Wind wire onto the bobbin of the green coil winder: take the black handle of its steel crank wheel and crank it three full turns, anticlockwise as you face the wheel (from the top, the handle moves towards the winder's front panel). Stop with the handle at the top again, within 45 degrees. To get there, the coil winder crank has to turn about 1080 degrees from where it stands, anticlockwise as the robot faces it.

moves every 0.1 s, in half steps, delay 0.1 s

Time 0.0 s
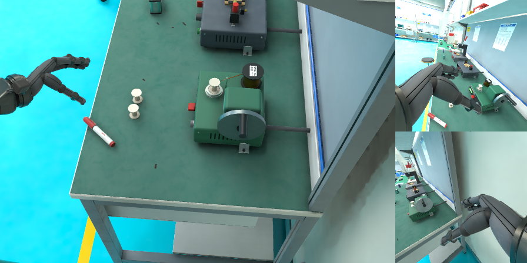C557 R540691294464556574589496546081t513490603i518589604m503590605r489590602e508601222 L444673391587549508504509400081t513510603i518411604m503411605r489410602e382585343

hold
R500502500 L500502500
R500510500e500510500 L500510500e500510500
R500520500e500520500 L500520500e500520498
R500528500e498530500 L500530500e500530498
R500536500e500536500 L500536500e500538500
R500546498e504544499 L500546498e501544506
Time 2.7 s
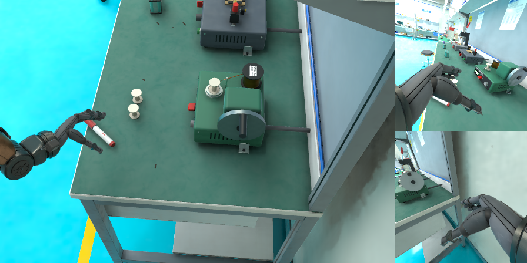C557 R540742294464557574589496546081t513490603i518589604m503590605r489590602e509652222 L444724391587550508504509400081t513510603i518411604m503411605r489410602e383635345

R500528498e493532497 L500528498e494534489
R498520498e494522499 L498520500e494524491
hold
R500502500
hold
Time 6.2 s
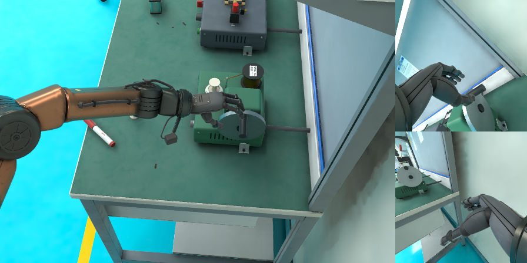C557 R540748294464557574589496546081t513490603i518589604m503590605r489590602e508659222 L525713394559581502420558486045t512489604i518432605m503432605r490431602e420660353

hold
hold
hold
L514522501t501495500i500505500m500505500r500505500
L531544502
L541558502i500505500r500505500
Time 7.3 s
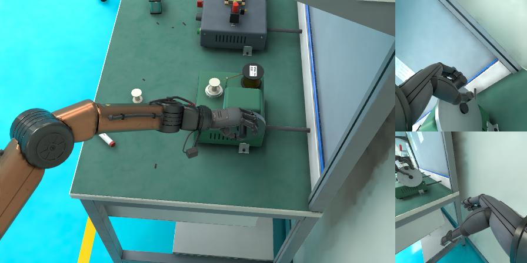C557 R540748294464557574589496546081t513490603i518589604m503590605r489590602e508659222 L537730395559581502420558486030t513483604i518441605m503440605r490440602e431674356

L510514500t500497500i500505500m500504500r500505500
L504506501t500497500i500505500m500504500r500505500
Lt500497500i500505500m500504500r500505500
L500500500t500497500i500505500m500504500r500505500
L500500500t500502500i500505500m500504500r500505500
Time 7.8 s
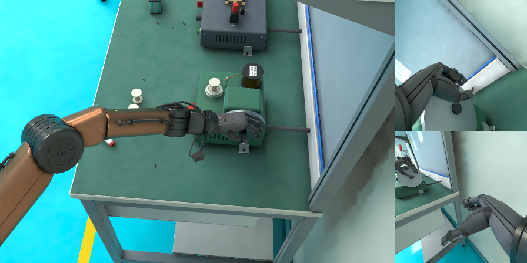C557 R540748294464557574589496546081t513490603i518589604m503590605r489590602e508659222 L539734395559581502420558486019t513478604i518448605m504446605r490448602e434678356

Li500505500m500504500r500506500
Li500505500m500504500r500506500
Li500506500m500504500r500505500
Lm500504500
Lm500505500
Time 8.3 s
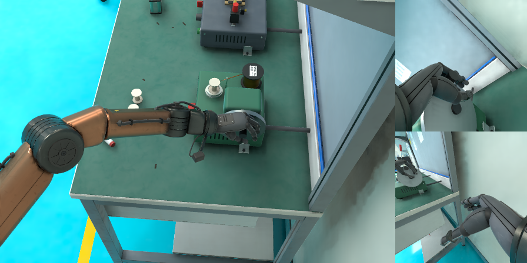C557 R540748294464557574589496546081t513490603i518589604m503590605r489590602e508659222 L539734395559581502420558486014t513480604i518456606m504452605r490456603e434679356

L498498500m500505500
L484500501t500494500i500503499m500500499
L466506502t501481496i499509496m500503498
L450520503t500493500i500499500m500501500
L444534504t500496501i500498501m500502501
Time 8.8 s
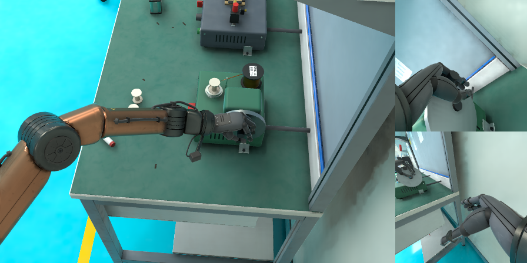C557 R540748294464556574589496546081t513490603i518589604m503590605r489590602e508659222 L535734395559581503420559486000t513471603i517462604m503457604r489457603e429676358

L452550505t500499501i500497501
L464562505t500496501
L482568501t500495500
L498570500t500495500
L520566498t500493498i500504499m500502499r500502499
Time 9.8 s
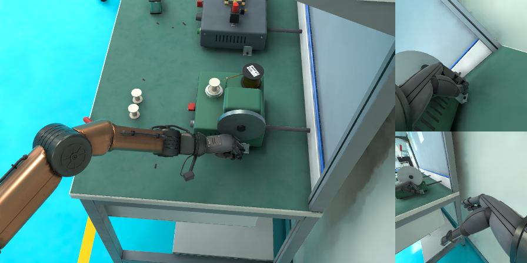C557 R540748294464557574589495546081t513490603i518589604m503590605r489590602e508659222 L535762396559581502420559486000t512461602i517458605m505460604r490461600e435695361

L568464491i497522487
L558454493t507470479i497520488
L542444496t507471481i498519489m502510494
L528434497t507471480
L508430499t505476484i498516491m501508495
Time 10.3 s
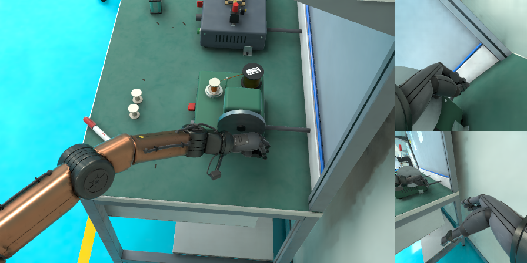C557 R540749294464557574589496546081t513490603i518589604m503590605r489590602e508659222 L552752394559581502420558486000t511459602i518462604m503461604r491463600e446700352

L492428500t504483490i500511494m501506497r499498501
L472436503t502490494i501507497m500504498r499497501
L458444502t502491495i501506497
L443458502t505478487i499515492m502508496r500501500
L432476505t505472480i495518489m502510494r501503499
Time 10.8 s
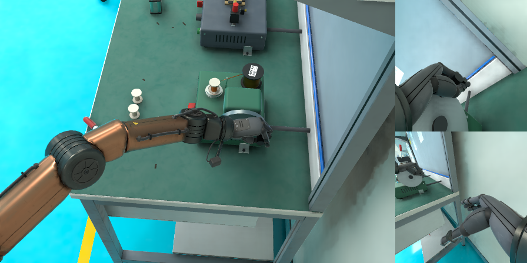C557 R540749294464557574589496546081t513490603i518589604m503590605r489590602e508659222 L549737394559581502420559485000t512459601i521462604m502461604r490460601e442686353

L426502506t505473482i495519489m501511494r501504498
L424520508t504475483i497522487r501504498
L434540508t506474482i497520488r500501499
L448552506i497520488m501511493
L464560503
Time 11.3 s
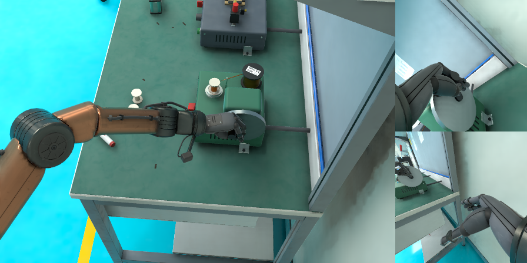C557 R540748294464557574588496546081t513490603i518589604m503590605r489590602e508659222 L531736396559581503420559486000t512456600i518462604m504460605r491463599e429675358

L476568502
L496570501m502512493
L512568500i497520488
L532558498t506478485i498517490m502508494
L546548495t503492496i499507496m501503497r500498502
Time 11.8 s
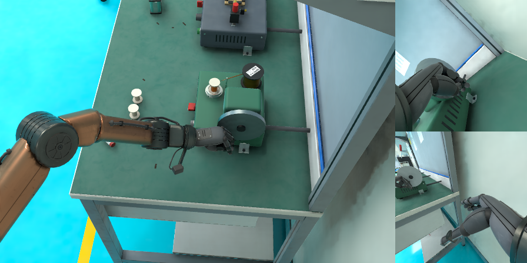C557 R540748294464557574589496546081t513490603i518589604m503590605r489590602e508659222 L527753396559581502420558486000t511454599i518463604m503461605r490462599e430684362

L558532493t507476483i497519488m502511494r500500501
L570514493i498520488r500501500
L576490492m502513493
R500500500 L571468491i498518489r500502499
L560452493
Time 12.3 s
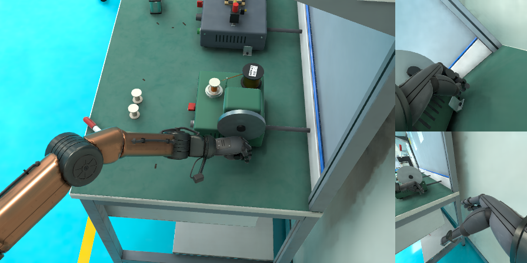C557 R540748294464557574589496546081t513490603i518589604m503590605r489590602e508659222 L544761395559580502421559486000t511453599i517464603m503461605r490463600e443701356

L548446495
R500498500 L532436496
R500498498 L514430497r500501500
L494428499
L478432502
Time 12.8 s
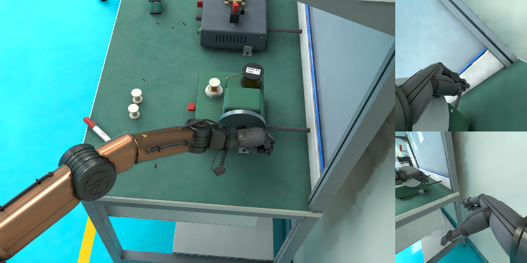C557 R540748294464557574589496546081t513490603i518589604m503590605r489590602e508659222 L553748394559581502420559486000t511453599i517464603m503461605r490464600e447698352

L460442503
L444454504r501501500
L434472504
L428490505
L430512507
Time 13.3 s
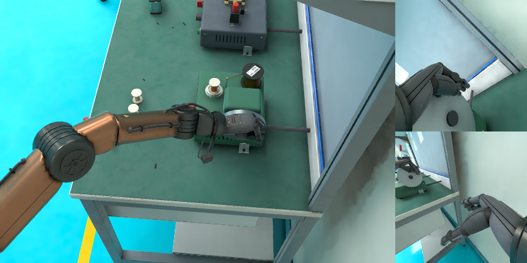C557 R540748294464556574589496546081t513490603i518589604m503590605r489590602e508659222 L541733395559581503420559486000t511453599i517464603m503461605r491465600e435677355

L434530506
L444546504
L458556504
L476566502
L492568501
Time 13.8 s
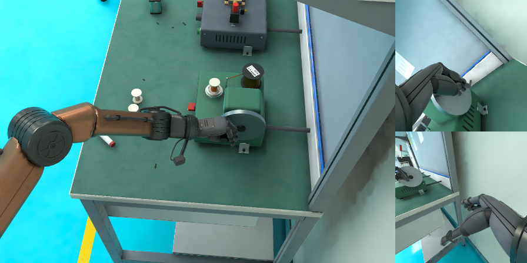C557 R540748294464557574589496546081t513490603i518589604m503590605r489590602e508659222 L526743396559581503420559486000t511453599i517464603m503461605r491465600e428677360

L510566500
L526562497m501511493
L542550496
L556538494
L566518494
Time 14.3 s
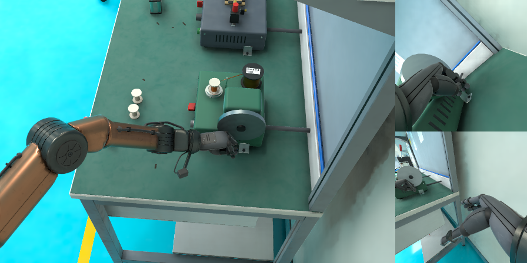C557 R540748294464557574589495546081t513490603i518589604m503590605r489590602e508659222 L531759396558581502420558486000t512453599i517464603m503461605r491465600e434689361

L574494492
L572472493
L566456492
L550446495
L536436497
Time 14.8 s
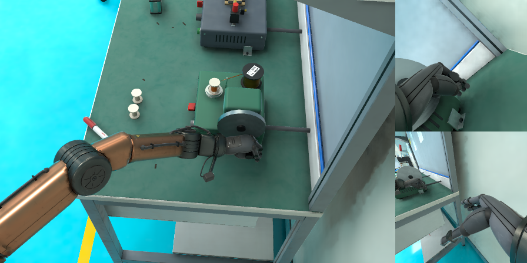C557 R540748294464557574589496546081t513490603i518589604m503590605r489590602e508659222 L550757394559581502420559486000t512453599i517464603m504461605r491465600e446701353

L518430499
L500428498
L480432500
L464440503
L454454505
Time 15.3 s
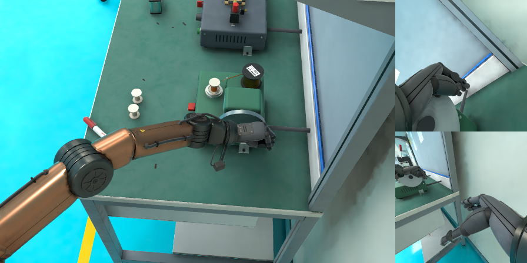C557 R540748294464557574589496546081t513490603i518589604m503590605r489590602e508659222 L552741394559581502420559486000t512453599i517464603m504461605r491465600e445692351

L448468506
L452484503
L462496503
L478500502
hold
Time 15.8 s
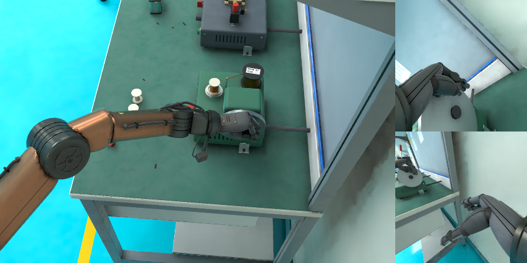C557 R540748294464557574589496546081t513490603i518589604m503590605r489590602e508659222 L540733395559581503420559486000t512453599i517465603m504461605r491465600e437678354

L496502501
Lr500501499
hold
hold
hold
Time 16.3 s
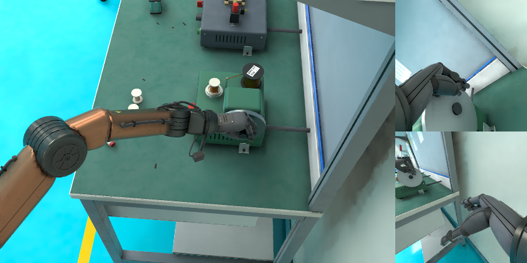C557 R540748294464557574589496546081t513490603i518589604m503590605r489590602e508659222 L539733395559581503420558486000t512453599i517465603m504461605r491465599e436677354

L500500498t505481487i498514491m501509494r500499500
L499502496t502492496i499506497m500504498r500499500
L500502490t500501500i500499500m500499500
L499502482t500503500i500498501m500497500r500498500
L497500464t500505500i500497500m500496499r500496500
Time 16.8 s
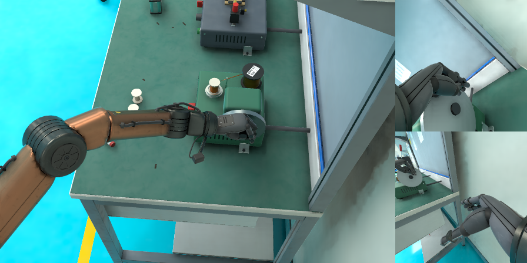C557 R540748294464557574589496546081t513490603i518589604m503590605r489590602e508659222 L539734393558581502420558486000t511454599i518462604m503460605r491464600e436677354

L496496448t500520504i500482502m500484500r499483502
L495488430t501535506i500471502m500473501r498465502
L495478420t498547507i503463504m499465502r499463502
L495466420t501544503i500461500m501468501r500464500
L494458426t502525500i499476498m501477500
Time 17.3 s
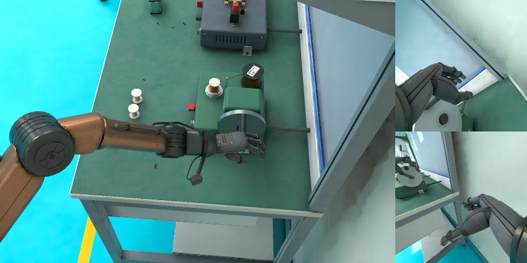C557 R540748294464557574589496546081t513490603i518589604m503590605r489590602e508659222 L538731377559581503420559485047t511489605i519430607m502429606r489427603e433667349

L495460442t502515498i498486497m501486499
L496466458
L498480480r500499500
L499492494
hold
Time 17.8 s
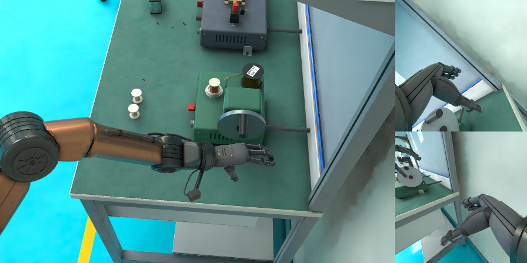C557 R540748294464557574589496546081t513490603i518589604m503590605r489590602e508659222 L537723365559581503420559485081t513510603i518411604m503411605r490410602e431657342

hold
hold
hold
hold
hold
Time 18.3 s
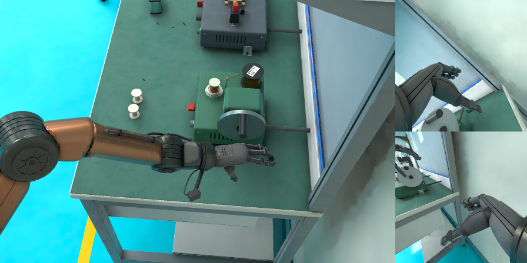C557 R540748294464557574589496546081t513490603i518589604m503590605r489590602e508659222 L537723365559581503420559486081t513510603i518411604m503411605r490410602e431657342

hold
hold
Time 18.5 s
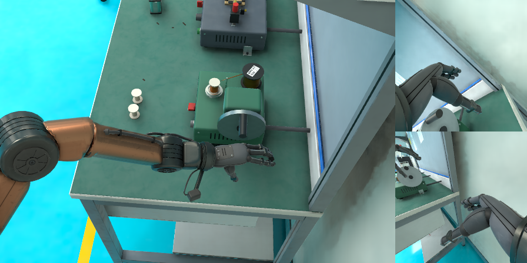C557 R540748294464557574589496546081t513490603i518589604m503590605r489590602e508659222 L537723365559581503420559486081t513510603i518411604m503411605r490410602e431657342

hold
hold
hold
hold
hold
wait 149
done
